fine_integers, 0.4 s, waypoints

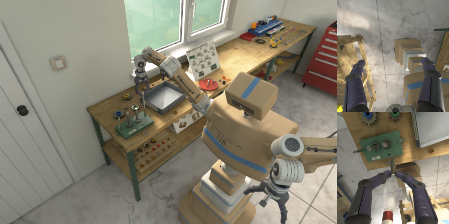R 184 -650 305, 0 0 -100, -96 26 0, 7, tips 0 -12 145, 0 12 146. L 329 281 366, 0 0 -100, 0 -100 0, 126, tips 0 75 146, 0 -74 147. Base. Camera 836 300 1151, -51 -55 -66, -73 68 0
18417,-64957,30521,-19050,24970,-39,668,0,-1160,14540,0,1168,14623,32855,28076,36647,-31415,2,23,12610,0,7456,14602,0,-7408,14653,0,0,0

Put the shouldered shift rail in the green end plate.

20844,-64076,18096,-22148,22266,-41,0,0,-245,14119,0,-301,14005,32869,28112,36630,-31412,1,8,12610,0,7456,14602,0,-7408,14653,0,0,0
